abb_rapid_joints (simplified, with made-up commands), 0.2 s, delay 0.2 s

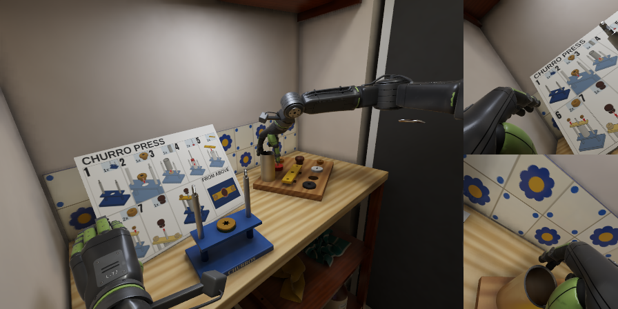R joints 88 47 -90 91 55 -71 67, 603 -264 122, 1 0 -100, 96 -28 1, 87, tips 15 -3 124, 24 102 126, 6 97 125, -10 40 65, -22 40 56. L joints -1 15 23 120 54 -43 -30, 511 318 132, 76 -14 -64, -63 11 -77, 96, tips 15 12 123, 21 -106 124, 4 -106 125, -13 -107 122, -28 -104 102. Torso joints 397. Base. Camera 143 383 407, 68 -66 -32, -72 -69 -9
T_ROB_R: MoveAbsJ [88.0,47.1,-90.4,91.0,54.8,-70.5,66.7], v10, fine, tool0;
T_ROB_R: g_MoveTo 87.3;
T_ROB_R: Set_thumb [15.3,-3.2,124.4];
T_ROB_R: Set_index [23.8,101.8,125.6];
T_ROB_R: Set_middle [5.9,96.6,124.9];
T_ROB_R: Set_ring [-10.2,40.2,64.5];
T_ROB_R: Set_little [-21.8,39.7,56.5];
T_ROB_L: MoveAbsJ [-0.9,14.6,22.7,120.0,53.7,-43.0,-29.9], v10, fine, tool0;
T_ROB_L: g_MoveTo 96.0;
T_ROB_L: Set_thumb [15.1,12.0,123.1];
T_ROB_L: Set_index [21.1,-105.7,124.2];
T_ROB_L: Set_middle [4.0,-106.2,125.3];
T_ROB_L: Set_ring [-12.5,-106.9,121.6];
T_ROB_L: Set_little [-28.1,-104.4,102.2];
Set_torso [397.2];
Set_base [0.0,0.0,0.0];

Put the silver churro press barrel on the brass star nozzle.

T_ROB_R: g_MoveTo 76.2;
T_ROB_R: Set_thumb [15.1,1.1,124.6];
T_ROB_R: Set_index [23.7,92.6,125.6];
T_ROB_R: Set_middle [5.8,90.5,125.9];
T_ROB_R: Set_ring [-10.1,40.2,65.9];
T_ROB_R: Set_little [-20.9,38.6,59.2];
Set_base [0.0,-0.1,0.0];
